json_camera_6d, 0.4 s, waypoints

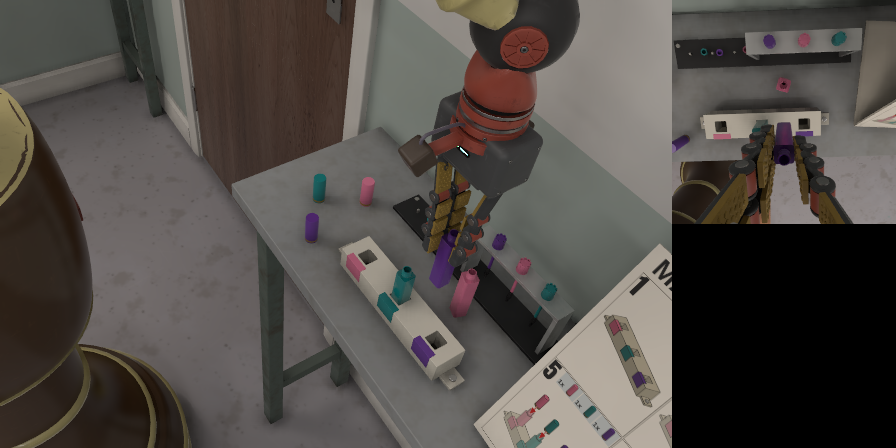R 128 19 717, -6 64 76, 54 66 -51, 18. Base. Camera 729, 7 -65 -76
{"arm": {"position": [0.128, 0.019, 0.717], "rotation": [0.837, -0.382, 0.392, 0.543, 0.663, -0.514], "gripper": 0.018}, "base": [0.000, 0.000, 0.000]}

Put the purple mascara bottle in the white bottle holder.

{"arm": {"position": [0.131, 0.080, 0.731], "rotation": [0.837, -0.380, 0.394, 0.544, 0.658, -0.521], "gripper": 0.013}, "base": [0.000, 0.000, 0.000]}
